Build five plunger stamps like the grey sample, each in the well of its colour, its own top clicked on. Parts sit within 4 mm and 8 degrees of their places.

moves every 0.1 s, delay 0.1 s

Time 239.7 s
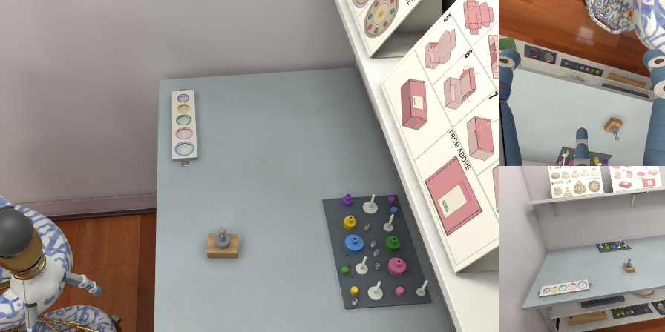C550 R406740363500600500514500599142t500418647i571541647m429541647e342655408

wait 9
R500500500500499500500
R500500500500492500500t500506500i495497500m505497500
R500500500500486500500t500512500i490494500m510494500
R500500500500489500500i490494500m510494500
Rt500509499i491495499m509495499
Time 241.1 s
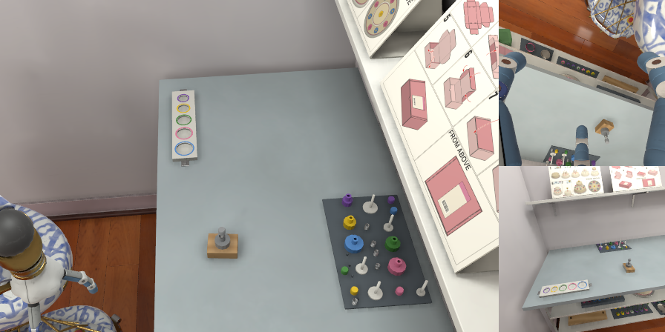C550 R406740363500600500503500600136t500424647i566538647m434538647e342655408

Rt500506500i491495500m509495500
Rt500506500i490495500m510495500
Rt500506500i490494500m510494500
Rt500507500i490494500m510494500
Rt500507500i490494500m510494500e501495499
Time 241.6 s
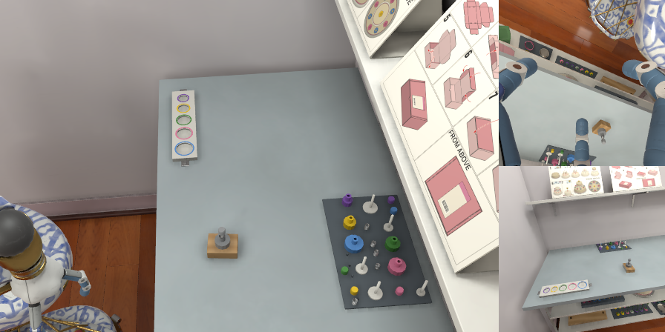C550 R406740363500600500499500600102t500437647i550529647m450529647e342655408

Rt500508500i490494500m510494500e503489498
Rt500508500i490494496m510494496e504486497
Rt500509500i490494492m510494492e503488498
R500500500t500509500i490494489m510494489
Rt500509498i490494489m510494489
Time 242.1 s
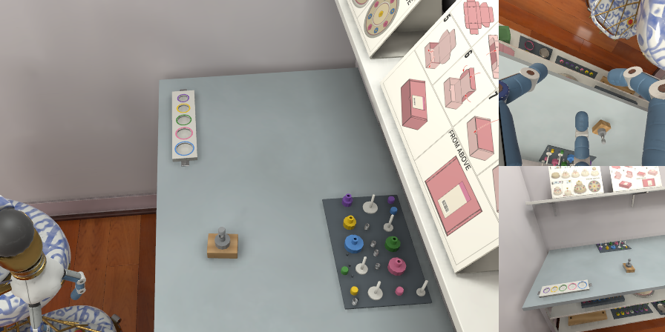C550 R406740363500600500500500600070t500449647i534520642m466520642e343651407

Rt500511493i490494493m510494493
Rt500512489i491495496m509495496
Rt500513488i492495499m508495499
Rt500511492i489494499m511494499
Rt500508496i491495500m509495500
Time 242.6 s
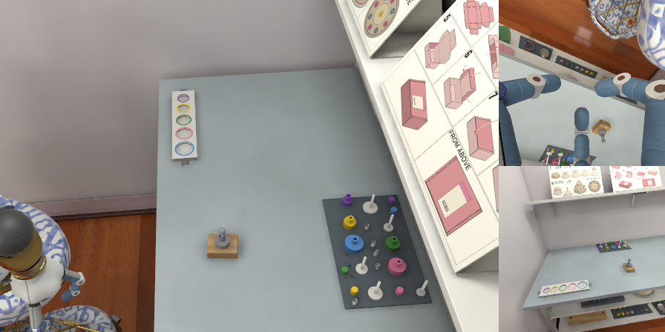C550 R406740363500600500499500600037t500467635i521512633m479512633e343650407

Rt500506499i495498500m505497500 B502501501
Rt500505500i497498500m503498500 B507504504
Rt500505500 B515509508
Rt500507500 B522513512
Rt500506500 B529517516
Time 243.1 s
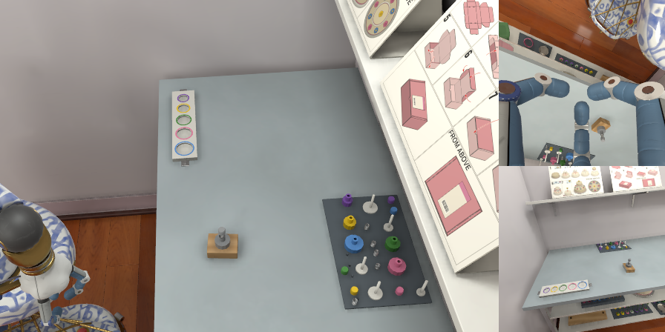C550 R411739366500600500498500600020t500477633i513508633m487507633e347650408

Rt500506500 B534521519
Rt500505500 B539524521
Rt500503498i495497497m505497497 B543526523
Rt500502500i499500500m501500500 B546528525
B548529526
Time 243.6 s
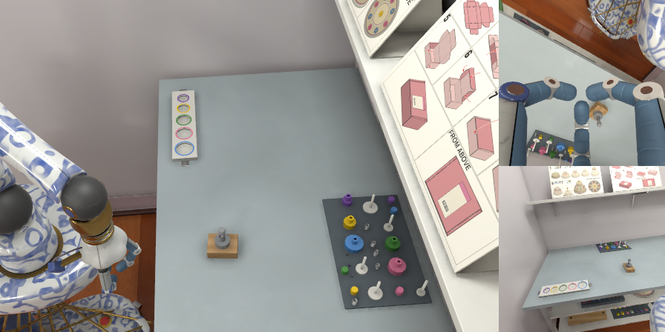C550 R433740380500600500491500600013t500485633i512507632m488507632e366650419

Ri502501501m498501501 B548529526
B546529526
B544527525
B541525523
B538522520
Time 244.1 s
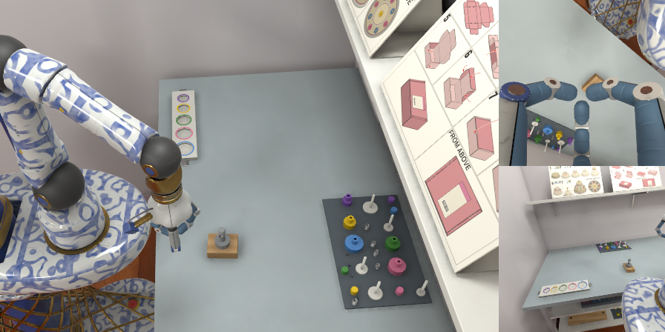C550 R464740405500600500481500598013t500485633i512507632m488507632e391650434

B532519517
B526516514
B519512510
B512507506
hold
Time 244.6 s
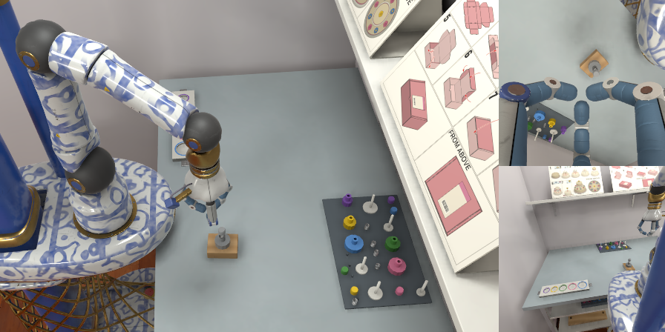C550 R479740419500600500476500597013t500485633i512507632m488507632e407650446

hold
hold
hold
R501500500
R505503500
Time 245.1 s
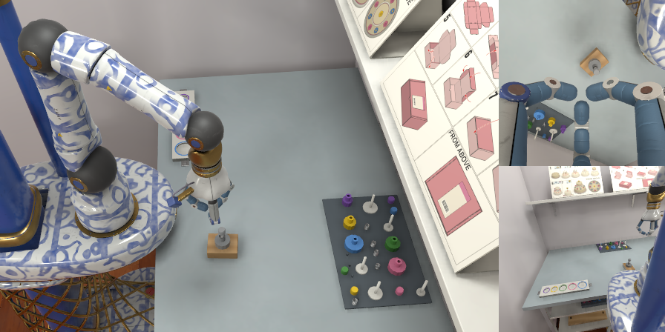C550 R479740419500600500476500597013t500485633i512507632m488507632e408650447

R513506501
R525512501500499500500
R535518501
R544523502500499500500
R549525503500499499500
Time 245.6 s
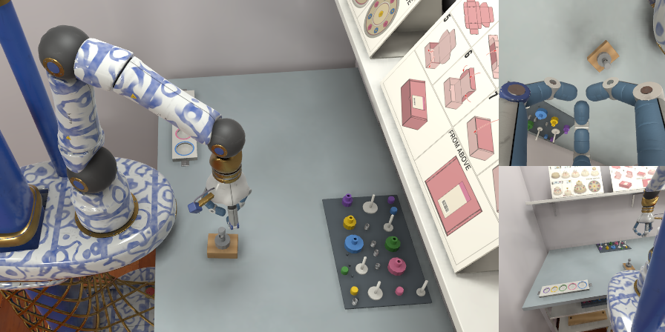C550 R491746420499600500475500597013t500485633i512507632m488507632e418651442

R551526502500499499500
R551526502500499499500
R552527502500499499500
R552527503500499499500
R551526502
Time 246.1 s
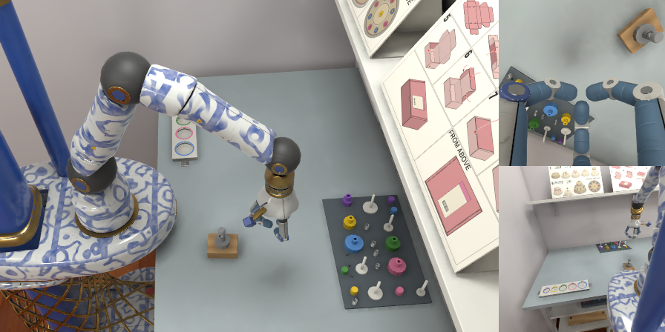C550 R518760421499600500473499596013t500485633i512507632m488507632e445659434

R551526502500499498500
R551526502500498498500
R551527502
R550527502499499499500
R548526501
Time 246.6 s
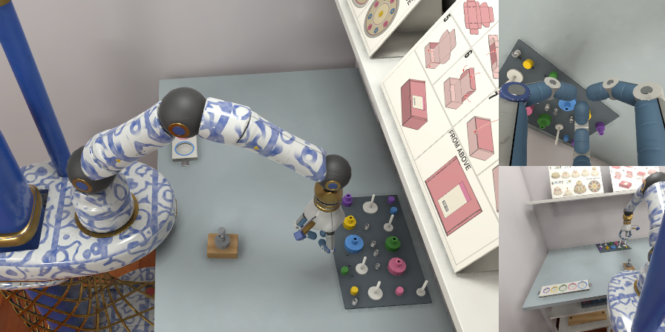C550 R545774423499600501470499596013t500485633i512507632m488507632e470677431

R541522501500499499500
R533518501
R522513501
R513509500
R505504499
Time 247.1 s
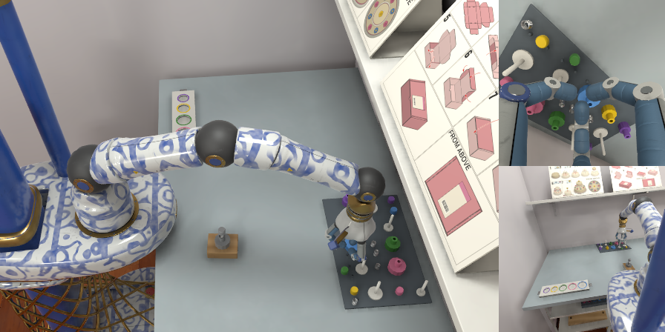C550 R562783424499600500469499595013t500485633i512507632m488507632e485699431

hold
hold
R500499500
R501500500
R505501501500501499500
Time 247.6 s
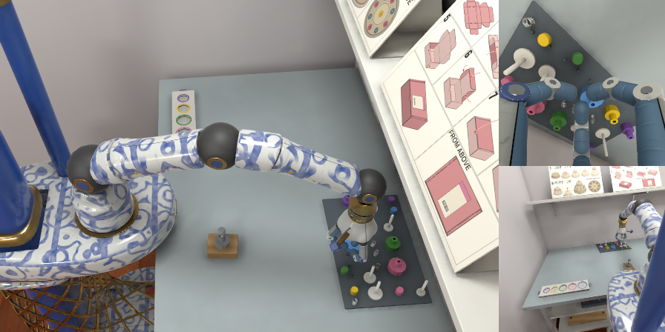C550 R563784424500600500469500595013t500485633i512507632m488507632e486700431

R509505502500503500500
R507516502500503500500
R503527501
R500533500
R499536500
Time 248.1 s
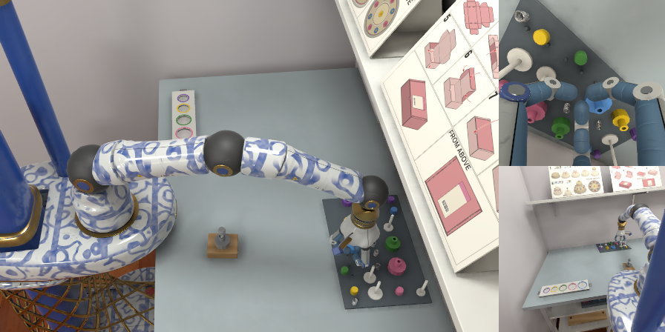C550 R566792424500600500472500596013t500485633i512507632m488507632e488706432

R500530500
R500521500
R500510500
R500503500
hold
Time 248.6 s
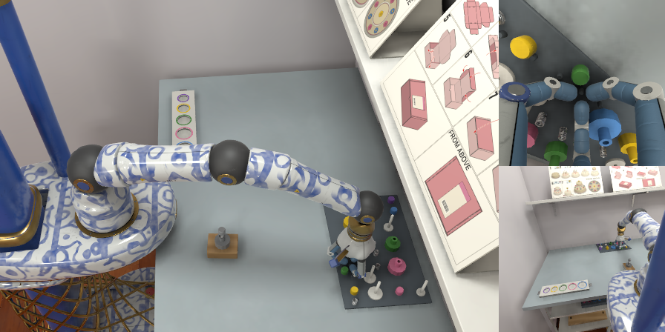C550 R566804424500600500472500596013t500485633i512507632m488507632e490713431

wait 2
R500502500
R500504500
R500506500
R500506501
R500506501
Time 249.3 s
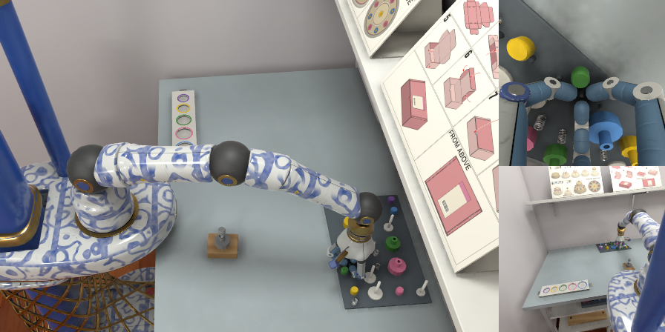C550 R566806424500600500472500596013t500485633i512507632m488507632e491714431

R499506500
R499499499
hold
hold
hold
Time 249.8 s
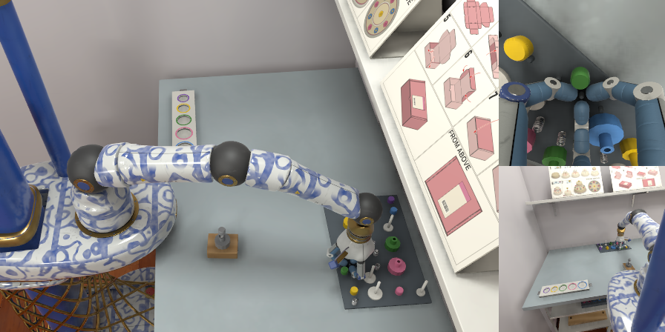C550 R566806424500600500472500596012t500486632i513507632m488507632e491714431

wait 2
Rt500505500i496498500m504498500
hold
Rt500505500i496498500m504498500
Rt500505500i496498500m504498500
Rt500501500i496498500m504498500
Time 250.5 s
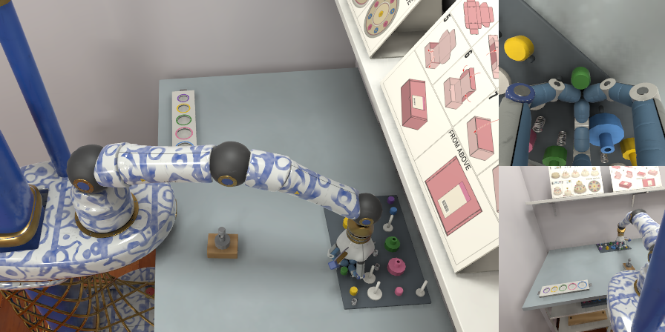C550 R566806424500600500472500596005t500490633i509505632m491505632e491714431

Rt500499500i501500500m504498500
R500502501t500502498i498498498m502499498
R500502500t500506496i494496495m505497495
Rt500509494i489494492m508495492
Rt500510494i488493491m510494492
hold
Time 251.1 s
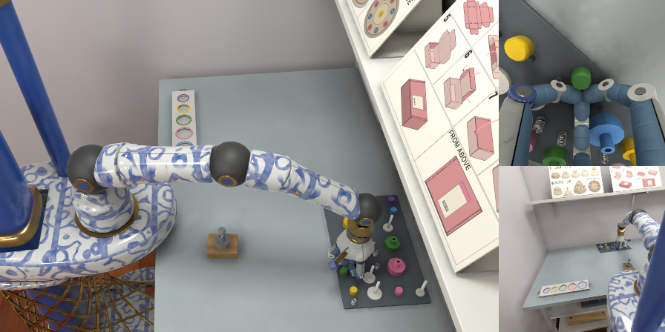C550 R566806424500600500472500596001t500492632i508504632m493504632e491714431

hold
hold
R500502500
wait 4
R500501500
hold
hold
R498501503
R494501507500502500500
R488502514500504500500
R481502521500506500500
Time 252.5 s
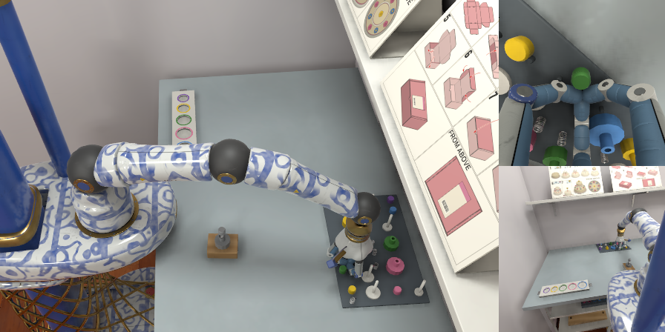C550 R565806425500600500473500596000t500492632i508505632m493504632e490713432

R477501527500507501500
R476501529500508501500
R476501529500508501500
R475502528500508501500
R475502528501508500500
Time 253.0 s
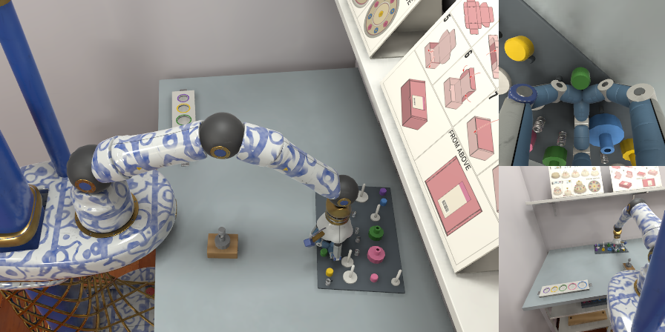C550 R553806438500600499487501599000t500492633i508504632m493504632e486700438

R475501529501509500500
R475501529500509501500
R476502529500509501500
R476502528500509501500
R475502528501509501500
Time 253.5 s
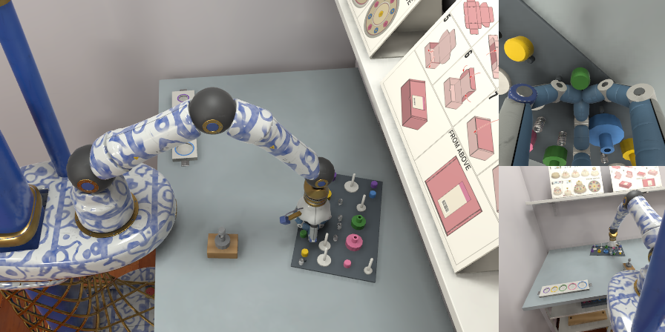C550 R541806452501600500503500600000t500492633i508504632m493503632e482690446

R475502529501509501500
R475502528500509501500
R475502529500509501500
R475502529500509500500
R475502529500509500500
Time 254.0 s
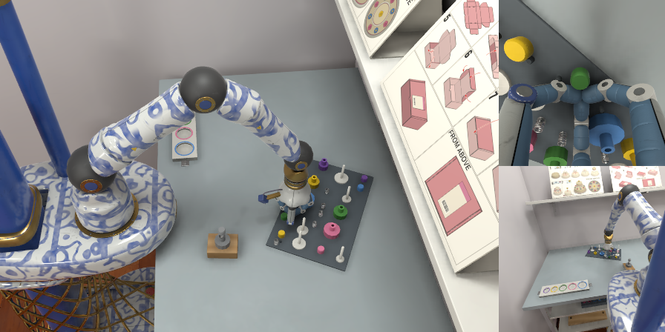C550 R529806466500600500519500598000t500492633i508504632m493503632e476684456

R475502529501509501500
R475502528501509501500
R475502528500509501500
R475502529500509500500
R475502529500509500500
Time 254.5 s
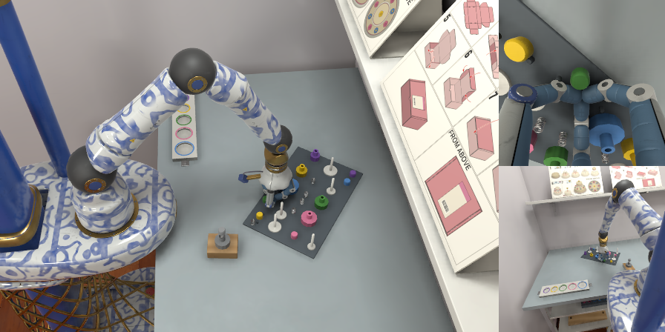C550 R517806480500600500535500594000t500492633i508504632m493504632e471680465

R475502528500508501500
R475501529501508501500
R475501529501509500500
R475502528500509500500
R475502528500508500500
